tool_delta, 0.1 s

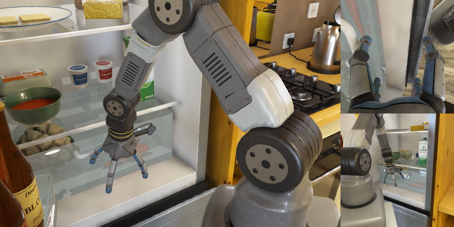R -134 522 691, -13 97 22, -22 19 -96, 126, tips 0 -72 123, 72 0 123, 0 72 123, -72 0 123. Camera 1477, 0 46 89, 100 -1 0

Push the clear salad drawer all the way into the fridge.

R483483508503497501500t500500500i500500500m500500500r497500499
